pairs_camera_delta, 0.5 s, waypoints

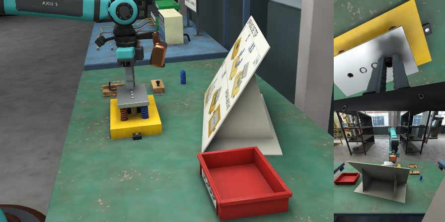R -109 -81 1168, 6 92 38, 6 -38 92, 12. Camera 465, -6 -92 -38

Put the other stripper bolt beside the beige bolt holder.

position x=+0 y=+0 z=+0 rotation rx=-4.3 ry=-66.2 rz=-27.5 grip=-12
